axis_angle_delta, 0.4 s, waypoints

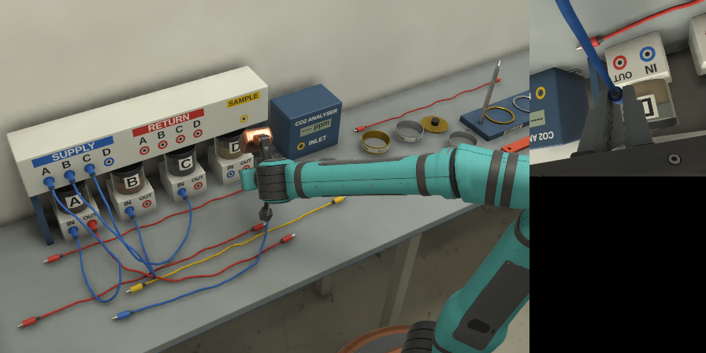R 530 258 110, 79 -9 -60, 11 99 -1, 11. Camera -466 633 1056, 69 -27 -67, -36 -93 1

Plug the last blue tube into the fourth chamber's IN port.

position: 4.1 2.6 -5.7; rotation: 0.02 0.03 1.00 13.1; gripper: 0.0
